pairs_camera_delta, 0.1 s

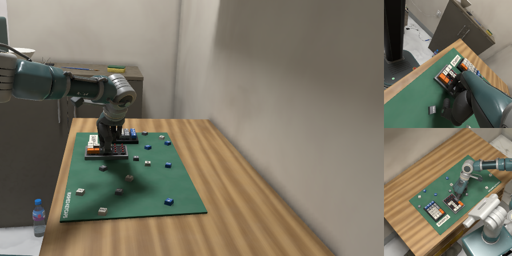R -259 69 1026, -7 97 25, -40 -25 88, 9, tips 17 31 106, 17 65 110, 6 44 74, -10 40 66, -21 39 60. Base. Camera 463, 9 -94 -32

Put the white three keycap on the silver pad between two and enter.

position x=-6 y=+17 z=-49 rotation rx=+2.6 ry=-17.8 rz=-4.5 grip=-1 thumb thumb_x=+0 thumb_y=+0 thumb_z=+0 index index_x=+0 index_y=-1 index_z=-1 middle middle_x=+0 middle_y=+0 middle_z=+0 ring ring_x=+0 ring_y=+0 ring_z=-1 little little_x=+0 little_y=+0 little_z=+0 | base forward=+0 left=+0 turn_left=+0.0
